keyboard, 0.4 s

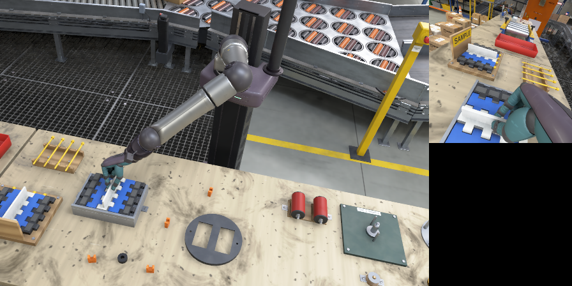R -247 1074 879, -10 93 -36, -96 0 28, 0, tips 15 35 125, 17 52 126, 7 44 67, -10 41 60, -22 41 55. Base. Camera 1163, 8 68 73, 99 -11 0

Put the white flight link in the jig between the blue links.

> f2 thumb 1 -5 1 index -1 10 3
